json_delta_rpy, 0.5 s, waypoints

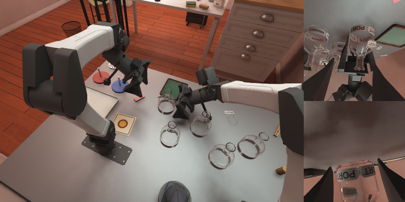R 334 108 15, -18 78 -60, -98 -21 2, 75. L 287 250 136, 14 -71 -69, 99 13 7, 65. Camera -86 40 605, 56 25 -79, 42 -91 0

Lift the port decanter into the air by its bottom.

{"right": {"position": {"x": 11.9, "y": 13.9, "z": 23.4}, "rotation": {"roll": 2.0, "pitch": -1.7, "yaw": -0.3}}, "left": {"position": {"x": 0.2, "y": -0.2, "z": 0.1}, "rotation": {"roll": 0.0, "pitch": 0.0, "yaw": -0.1}}}
